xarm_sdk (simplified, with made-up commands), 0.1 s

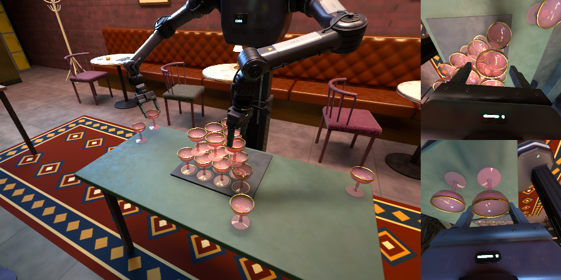R 280 -502 868, 13 51 -85, -97 25 0, 78. L 470 97 969, -1 -11 -99, 99 -12 1, 87. Base. Camera 1124 351 1399, -74 -41 -53, -48 88 -2
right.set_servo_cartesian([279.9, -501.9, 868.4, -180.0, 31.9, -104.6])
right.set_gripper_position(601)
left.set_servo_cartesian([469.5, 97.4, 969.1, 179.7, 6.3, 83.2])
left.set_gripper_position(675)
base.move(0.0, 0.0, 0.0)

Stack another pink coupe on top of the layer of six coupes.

right.set_servo_cartesian([290.5, -494.4, 915.8, -179.9, 32.1, -104.5])
right.set_gripper_position(540)
left.set_servo_cartesian([458.3, 125.3, 985.2, 180.0, 7.5, 83.7])
left.set_gripper_position(744)
